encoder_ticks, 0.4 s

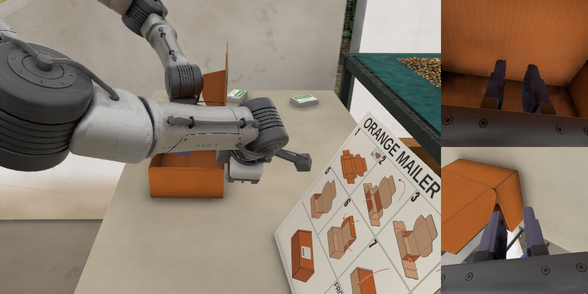R joints 51 49 -74 83 109 -59 21, 513 -237 145, -7 65 -76, -11 -76 -64, 24. L joints 56 17 -95 89 58 -76 70, 423 13 64, -4 1 -100, -15 -99 0, 23. Torso joints 486. Base. Camera 390 -912 539, 12 88 -46, 99 -13 1
2627,2605,1206,2995,3285,1374,2286,24,2680,2240,962,3065,2711,1178,2841,23,486,0,0,2048

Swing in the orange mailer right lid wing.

2630,2526,1210,2944,3287,1360,2293,24,2631,2209,951,2967,2680,1238,2802,23,486,0,0,2048
